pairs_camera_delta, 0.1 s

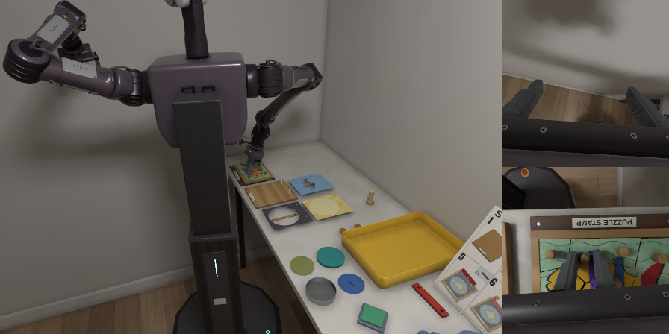R -15 20 1656, -31 89 33, -38 -44 82, 20. L -662 -371 1329, -15 48 86, 89 -31 33, 110. Base. Camera 1668, -4 -87 -48

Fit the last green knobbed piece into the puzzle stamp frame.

R: position x=+0 y=+1 z=+0 rotation rx=+0.0 ry=+0.0 rz=+0.0 grip=+2 | L: position x=+0 y=+0 z=+0 rotation rx=+0.0 ry=+0.0 rz=+0.1 | base forward=+0 left=+0 turn_left=+0.0
